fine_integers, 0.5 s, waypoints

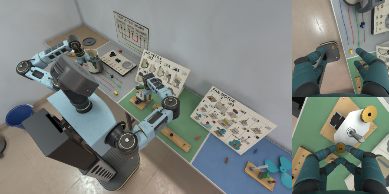R 481 -7 90, 0 0 -100, 79 61 0, 17, tips 18 -16 130, 19 17 130, -19 5 130, -19 -4 129. L 291 402 270, 7 -6 -100, 96 -26 8, 72, tips 19 44 131, 19 -44 131, -19 -44 131, -19 44 131. Base. Camera -11 -386 1020, 43 35 -83, 66 -76 2
48099,-674,8962,13883,28162,-30,1734,1798,-1616,12961,1857,1738,13006,-1857,521,12973,-1857,-415,12929,29137,40229,26978,24286,18517,321,7192,1864,4416,13076,1857,-4396,13141,-1857,-4389,13139,-1857,4422,13137,0,0,0

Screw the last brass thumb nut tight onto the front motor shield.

47337,-1009,9008,20117,24098,-53,229,1831,878,11662,1857,-1989,10728,-1857,-2943,10209,-1857,2883,10327,29142,40252,26967,24293,18519,329,7227,1863,4423,13074,1857,-4486,13131,-1857,-4479,13129,-1857,4501,13124,10,26,6
